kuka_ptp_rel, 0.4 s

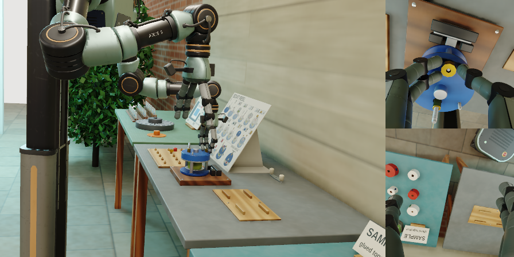R joints 0 54 125 59 -108 -91, 384 -370 349, 3 0 -100, -50 87 -1, 126, tips 0 -75 146, 12 74 147, -12 74 147. L joints 2 13 92 13 -94 120, 429 314 126, 0 0 -100, 49 -87 0, 20, tips 0 19 146, 12 -18 146, -12 -18 147. Torso joints 930. Base. Camera 407 -1477 519, -2 98 -18, 100 4 7

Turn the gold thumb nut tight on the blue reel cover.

L: PTP_REL {A1 0.15, A2 -0.12, A3 -0.14, A4 -0.51, A5 0.07, A6 35.76}
L: GRIP(9.6)
L: SET_thumb({thumb_x 0.0, thumb_y -5.4, thumb_z 0.1})
L: SET_index({index_x 0.0, index_y 5.1, index_z 0.0})
L: SET_middle({middle_x 0.0, middle_y 5.7, middle_z -0.5})
